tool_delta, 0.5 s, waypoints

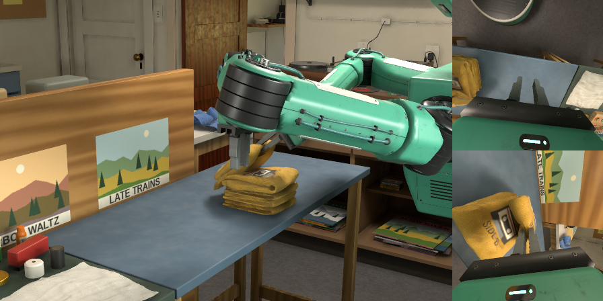R 104 410 1628, -64 64 42, -54 -77 35, 7. L 33 374 1331, -1 100 0, -57 -1 -82, 24. Base. Camera 579, 0 25 97, 100 -1 0

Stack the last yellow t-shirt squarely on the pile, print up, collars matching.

R501459492497500500500 L500500500 B500500500
